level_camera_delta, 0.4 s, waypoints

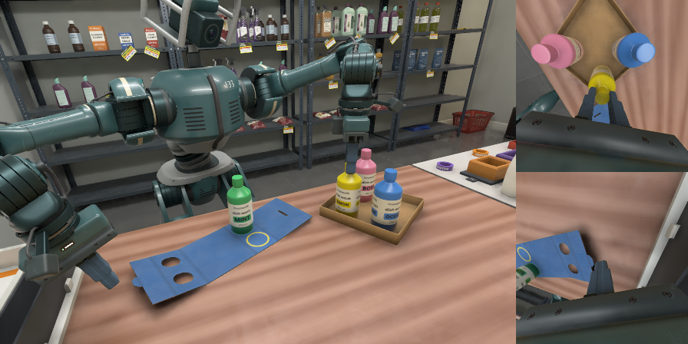R -269 331 340, 23 95 19, -74 30 -60, 0. L 198 254 580, 0 100 0, -21 0 -98, 23. Base. Camera 393, -3 41 91, 100 6 0

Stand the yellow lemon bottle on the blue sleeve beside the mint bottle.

R500500500499500501501 L490460497500500500496 B500500500
